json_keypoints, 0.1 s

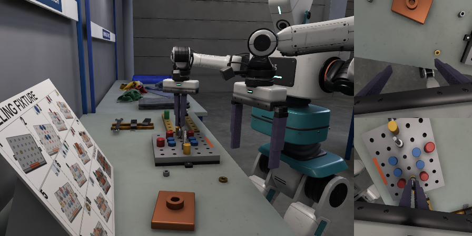R 436 -160 93, 0 0 -100, 70 -71 0, 9. L 451 272 128, 0 0 -100, 0 -100 0, 128. Base. Camera 895 758 372, -42 -87 -25, -90 43 2
{"right": {"points": [436.1, -160.1, 213.0, 426.3, -149.9, 93.0, 446.3, -170.3, 93.0]}, "left": {"points": [450.9, 271.6, 248.4, 450.9, 197.5, 128.4, 450.9, 345.5, 128.3]}, "base": [0.0, 0.0, 0.000]}

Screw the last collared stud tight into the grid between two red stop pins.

{"right": {"points": [435.6, -160.0, 209.9, 428.6, -152.7, 89.9, 442.8, -167.2, 89.9]}, "left": {"points": [451.1, 271.6, 248.6, 451.1, 197.5, 128.6, 451.1, 345.5, 128.5]}, "base": [-0.2, 0.0, 0.000]}
